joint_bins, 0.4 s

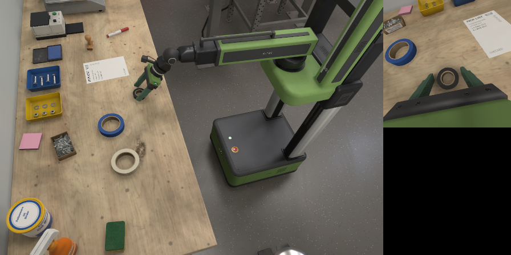R joints 4 69 0 -52 0, 796 -50 28, 62 -4 -79, -7 -100 0, 78. Torso joints 630. Camera 854 856 1058, -20 -52 -83, -96 28 6

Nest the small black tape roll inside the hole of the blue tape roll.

128 128 128 128 128 130 128
